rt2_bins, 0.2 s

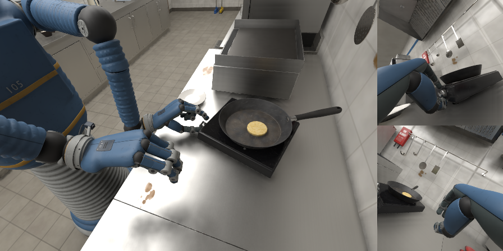R 773 -62 176, 59 17 -79, 76 23 61, 30, tips 26 46 198, 37 102 199, 8 103 199, -22 104 194. L 769 255 48, 79 32 -53, -36 -46 -81, 23, tips 26 -41 198, 28 -109 200, 11 -70 119, -18 -64 106. Camera 972 -291 640, -31 63 -72, 93 35 -10

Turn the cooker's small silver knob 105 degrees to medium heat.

0 128 128 128 128 128 128 205 128 128 128 128 128 128 128 128 128 128 128 128 127 129 128 128 128 128 218 128 128 128 128 128 128 128 128 128 128 128 128
